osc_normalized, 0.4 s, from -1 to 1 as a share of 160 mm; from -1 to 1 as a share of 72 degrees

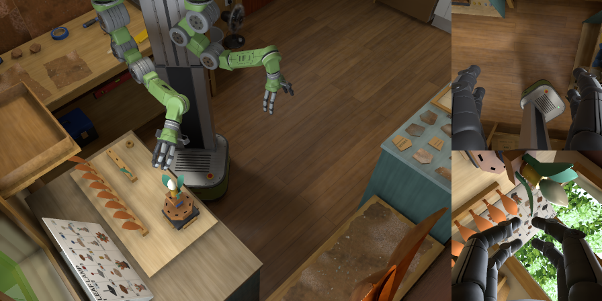R 668 67 280, 85 -23 -48, 52 55 66, 14, tips 18 -15 147, 18 15 146, -18 15 147, -18 -14 146. L 236 535 205, 8 18 -98, 77 -64 -5, 126, tips 18 74 147, 18 -74 147, -18 -74 147, -18 74 147. Base. Camera 1525 479 1540, -59 -10 -80, -8 99 -6

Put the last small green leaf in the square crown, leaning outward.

[-0.165, -0.201, 0.080, 0.111, 0.102, 0.141, 0.57, 0.000, -0.043, 0.000, 0.000, 0.043, 0.000, 0.000, 0.046, 0.004, 0.000, -0.053, 0.000, 0.000, -0.002, 0.001, 0.000, 0.000, 0.000, -1.00, 0.000, 0.000, 0.000, 0.000, 0.000, 0.000, 0.000, 0.000, 0.000, 0.000, 0.000, 0.000, 0.000, 0.000, 0.000]
